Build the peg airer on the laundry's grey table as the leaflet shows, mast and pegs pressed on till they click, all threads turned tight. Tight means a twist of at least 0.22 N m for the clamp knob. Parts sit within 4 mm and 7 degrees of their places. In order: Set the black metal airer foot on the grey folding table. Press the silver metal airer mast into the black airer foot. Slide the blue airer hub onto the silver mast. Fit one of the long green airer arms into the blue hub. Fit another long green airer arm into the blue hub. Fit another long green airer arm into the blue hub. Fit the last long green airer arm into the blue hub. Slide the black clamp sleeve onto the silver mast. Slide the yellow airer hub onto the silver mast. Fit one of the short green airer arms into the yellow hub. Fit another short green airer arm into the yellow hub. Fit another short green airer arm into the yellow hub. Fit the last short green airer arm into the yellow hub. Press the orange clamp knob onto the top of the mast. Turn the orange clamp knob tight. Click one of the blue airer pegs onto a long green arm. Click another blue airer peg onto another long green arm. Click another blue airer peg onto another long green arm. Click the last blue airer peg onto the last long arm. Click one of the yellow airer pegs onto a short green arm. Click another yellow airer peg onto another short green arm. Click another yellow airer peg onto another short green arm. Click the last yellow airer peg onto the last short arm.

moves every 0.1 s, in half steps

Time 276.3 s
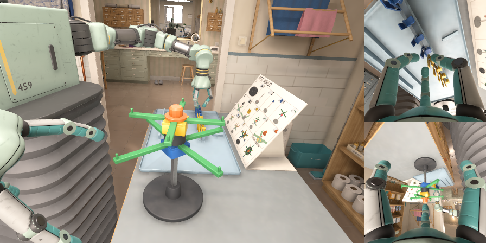C525 R461549303530582549447471580142t500418647i571541646m429541646e387514234 L527588493500600500600500500028t500522646i520489647m481489647e460512509

hold
L494506499500498500500
L492516501500496500500
L492528501
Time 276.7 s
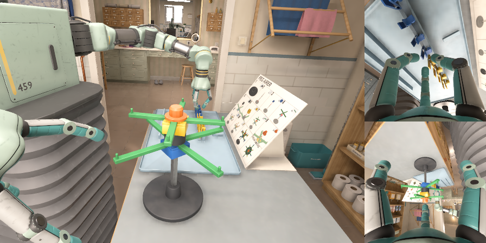C525 R461549303530582549447471580142t500418647i571541646m429541646e387514234 L526590493500600500600500501028t500522646i520489647m481489647e460512509

L494532501500496500500
L496530501
L496524499
L496514499
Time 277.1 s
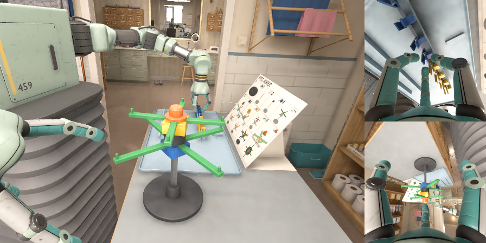C525 R461549303530582549447471580142t500418647i571541646m429541646e387514234 L526596493500600500600500503028t500522646i520489647m481489647e460514509

hold
hold
L498498500t500496500i495503500m504502500
Lm505503500
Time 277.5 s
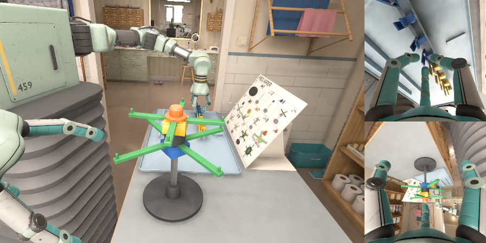C525 R461549303530582549447471580142t500418647i571541646m429541646e387514234 L526596493500600499600500503025t500521646i518490647m483490647e461514509

Lt500495500i495503499
Lt500495500i494503499m505503499
Lt500496500m505503499
Lt500495500i496502500m505503500
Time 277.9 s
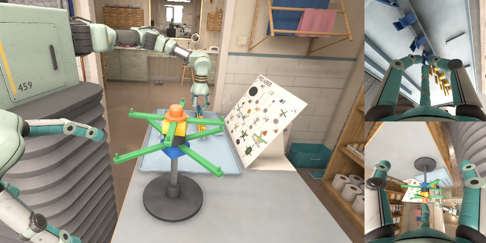C525 R461549303530582549447471580142t500418647i571541646m429541646e387514234 L526597493500600499600500503014t500515646i513493647m487493647e461514509

Lt500495500i501500500m500499500
Lt500499500i499501499m501500499
Lt500496498i492504496m508504496
Lt500492495i485508492m514509492
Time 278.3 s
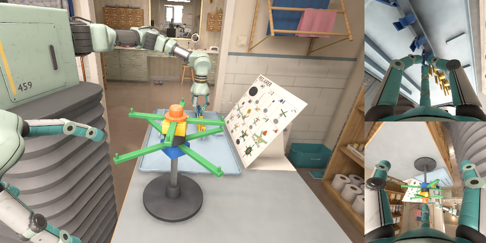C525 R461549303530582549447471580142t500418647i571541646m429541646e387514234 L526596493500600500600500503011t500513646i512493646m488493647e461514509

Lt500488493i482510489m518511489
Lt500489494i483508490m517509490
hold
hold
L498474500
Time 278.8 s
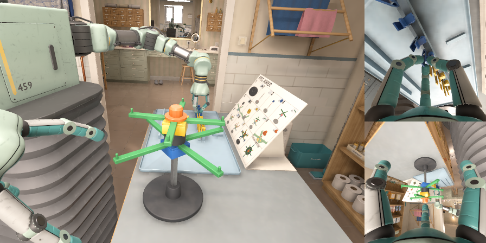C525 R461549303530582549447471580142t500418647i571541646m429541646e387514234 L526596493500600499600500503009t500512646i511494646m489494646e461514509

L496446497
L495408491
L489380480502498500500
L481364456502496500500
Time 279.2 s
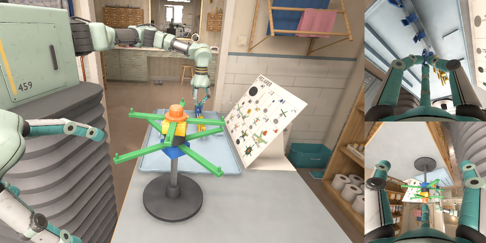C525 R461549303530582549447471580142t500418647i571541646m429541646e387514234 L525584492500600500600500503009t500512646i511494646m489494646e458511510

L471364432500492500500
L461372408500490500500
L456382393500488502500e512462490
L451392384500488502500
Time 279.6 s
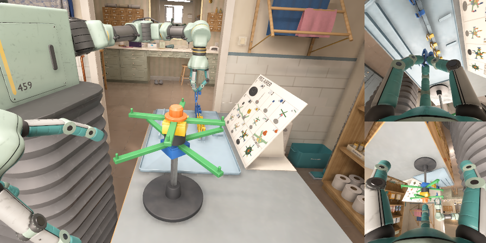C525 R461549303530582549447471580142t500418647i571541646m429541646e387514234 L520561478501600500600499508009t500512646i511494646m489494646e457506511

L450398378500488502500
L447406373500488502500
L446412367500486502500i483506491m517507490
L444418364500486502500
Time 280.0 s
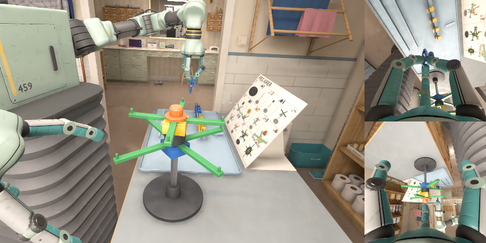C525 R461549303530582549447471580142t500418647i571541646m429541646e387514234 L511545457501600500599499516009t500512645i511494646m489494646e462499506

L445424362500486502500
L443428362500486502500e567440428
L441434360500486502500
L441438358500484502500
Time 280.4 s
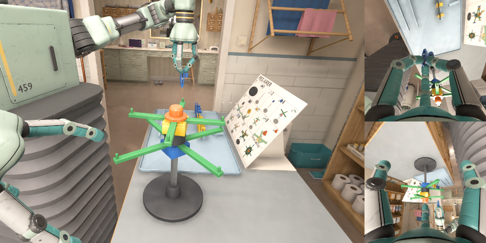C525 R461549303530582549447471580142t500418647i571541646m429541646e387514234 L501532433500600501597499524009t500512645i511494646m489494646e473489495

L440444356498484502500
L440450354498484502500
L440456354498486502500
L441462352500486502500
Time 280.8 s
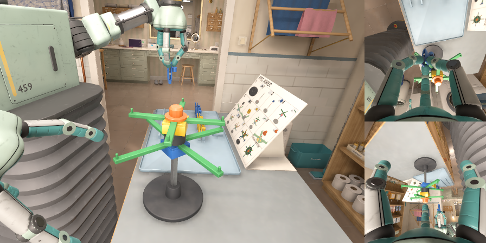C525 R461549303530582549447471580142t500418647i571541646m429541646e387514234 L491523408500600501594500533009t500512645i511494646m489494646e486480475

L439468351498484502500
L439478349498484502500
L437486351498484502500t500491495m518507489
L439500351498484502500
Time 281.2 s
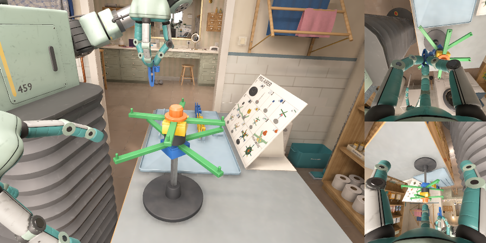C525 R461549303530582549447471580142t500418647i571541646m429541646e387514234 L481519381499600501591500542009t500512645i511494646m489494646e494475448

L438514353498484502500
L441536358498484502500
L444556364498484502500
L450584382498488500500
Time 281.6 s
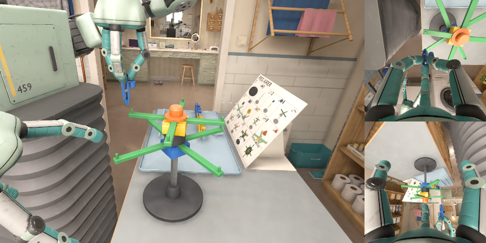C525 R461549303530582549447471580142t500418647i571541646m429541646e387514234 L471523358499600501587501550009t500511645i511494646m489494646e496477420

L458606403498490500500
L471618434498492500500
L483616460i482506490
L491594484
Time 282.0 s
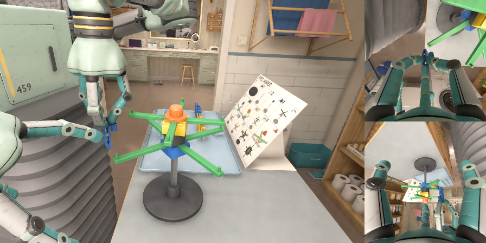C525 R461549303530581549447471580142t500418647i571541646m429541646e388514234 L464544341498600500583501555009t500511645i511494646m489494646e497490403

L495568495
L496538501
hold
hold
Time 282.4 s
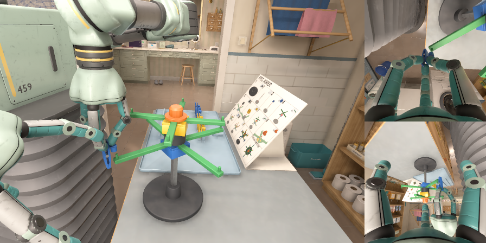C525 R461549303530582549447471580142t500418647i571541646m429541646e388514234 L464553340498600500583502555009t500511645i511493646m489494646e498496402

hold
hold
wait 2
L499498506
L499498508
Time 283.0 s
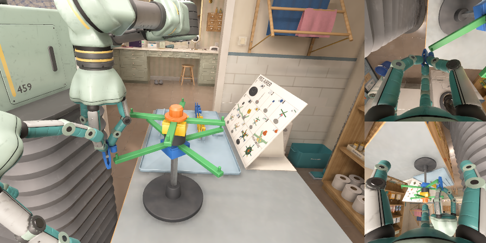C525 R461549303530582549447471580142t500418647i571541646m429541646e388514234 L464553340498600500583501555009t500511645i511493646m489494646e498496402

hold
hold
hold
L503502505502500502500t500492496i481506490m519506490
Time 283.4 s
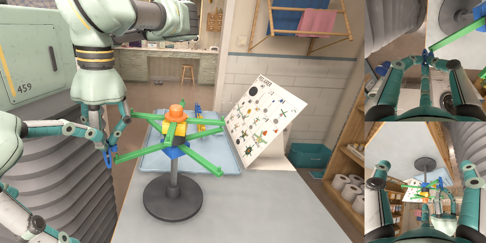C525 R461549303530581549447471580142t500418647i571541646m429541646e388514234 L464553341498600500583502555009t500511645i511493646m489494646e498496402

L505506505501500504500
L505510505
L501510504499500504500
L499512504
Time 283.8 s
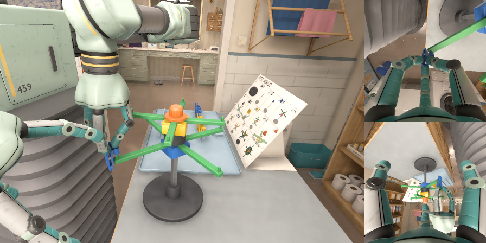C525 R461549303530582549447471580142t500418647i571541646m429541646e388514234 L465555341496600500583503555009t500511645i511493646m489493646e499498403

L499512504
hold
hold
hold
hold
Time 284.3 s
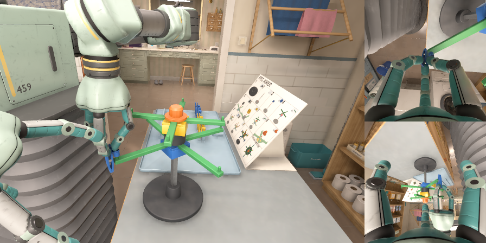C525 R461549303530581549447471580142t500418647i571541646m429541646e388514234 L465557341496600500583504555009t500511645i511493646m489493646e499500404

L499506504497500504500t500487493i475510483m526511482
L501514504495498507500t500485492i472511481m528512480
L503520507492498509500i472512480m529513479
L503520507492500509500t500486492
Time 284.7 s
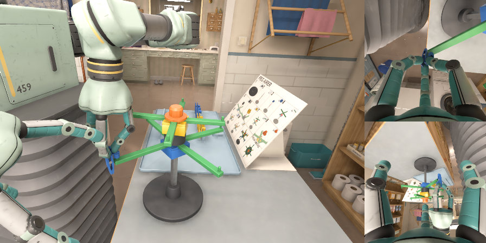C525 R461549303530581549447471580142t500418647i571541646m429541646e388514234 L465558341493600498583507556008t500510644i511492646m489493646e500502406

L503516507492500509500
L503514507494500509500t500488493i473512481m528513480
L503510505495500507500
L501504504
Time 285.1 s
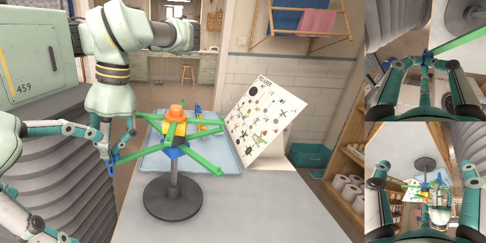C525 R461549303530581549447471580142t500418647i571541646m429541646e388514234 L466560341487599494582514555008t500508644i511492646m489492646e502506409

L498496502505500495500
L494486501511500486500
L494486501511500486500
Li471512480
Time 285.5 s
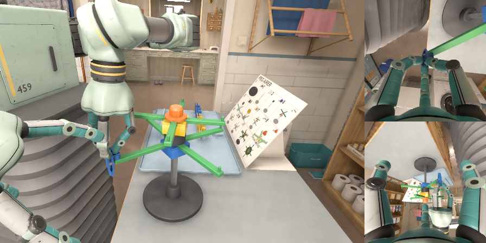C525 R461549303530582549447471580142t500418647i571541646m429541646e388514234 L465559341493600498583507556008t500510645i511492646m489493646e500502406

Lt500488493i471512479m529513478
hold
hold
L498498500500498500500m529512479
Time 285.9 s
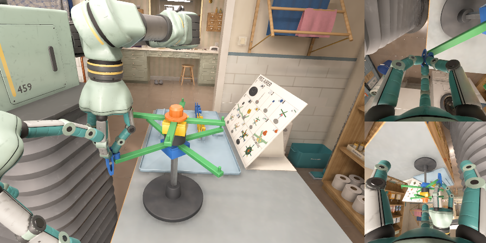C525 R461549303530582549447471580142t500418647i571541646m429541646e388514234 L465558341494600499583506556008t500510645i511493646m489493646e500502405

L500502498500496500500
L500502498
hold
hold
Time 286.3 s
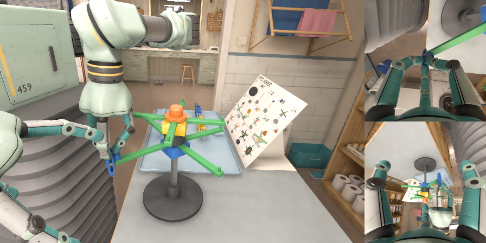C525 R461549303530582549447471580142t500418647i571541646m429541646e388514234 L466559341494600499582506557008t500510645i511493646m489493646e500502405

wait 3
L498498502
hold
hold
L498500502
L498502502t500491495i478510486m523510485
Lt500497499i492503496m509503496
Lt500501500i501500500m499500500
